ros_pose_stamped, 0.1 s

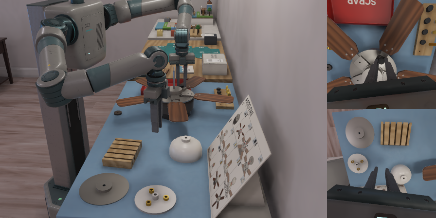R 605 -400 198, 0 0 -100, -3 100 0, 28. L 520 183 139, 0 0 -100, 91 41 0, 23. Base. Camera 994 -1383 771, -31 85 -43, 94 34 -1
right_pose: {position: {x: 0.6047, y: -0.4001, z: 0.1975}, orientation: {x: 0.017, y: -1.000, z: 0.000, w: 0.002}}
right_gripper: {position: 0.0279}
left_pose: {position: {x: 0.5202, y: 0.1833, z: 0.1389}, orientation: {x: 0.542, y: 0.841, z: 0.001, w: 0.002}}
left_gripper: {position: 0.0227}
base: {forward: 0.0000, left: 0.0000, turn_left: 0.000}

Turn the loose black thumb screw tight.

right_pose: {position: {x: 0.6042, y: -0.4001, z: 0.1977}, orientation: {x: 0.018, y: -1.000, z: 0.000, w: 0.001}}
left_pose: {position: {x: 0.5182, y: 0.1829, z: 0.1392}, orientation: {x: 0.355, y: 0.935, z: 0.001, w: 0.001}}
left_gripper: {position: 0.0377}
base: {forward: 0.0002, left: 0.0000, turn_left: 0.000}
